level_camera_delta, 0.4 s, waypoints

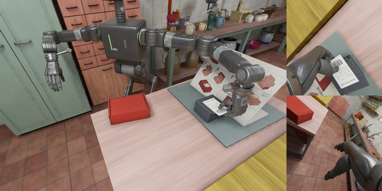R -514 477 730, 2 100 -8, 26 -8 -96, 96, tips 15 -12 123, 21 106 124, 4 106 125, -12 107 122, -28 101 104. L 365 518 509, -25 80 55, -33 -60 73, 7, tips 15 -31 124, 16 -62 125, 6 -43 74, -10 -40 66, -22 -39 60. Base. Camera 1430, -3 62 78, 100 4 0

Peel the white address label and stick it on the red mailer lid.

R500500500t500501500i501501500m500500500r500500500l499503498 L502497497500500500493t500493500i501506500m500500501r500500500l501501499 B500500500
